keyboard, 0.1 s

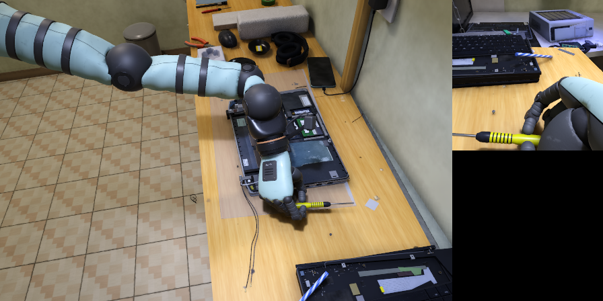R 114 589 379, 50 86 -9, -34 10 -94, 0, tips 15 34 108, 22 55 109, 5 43 68, -11 41 61, -27 38 55. Base. Camera 610, -6 73 69, 100 8 0

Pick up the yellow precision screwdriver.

> d9 r4 s8 q4 j1
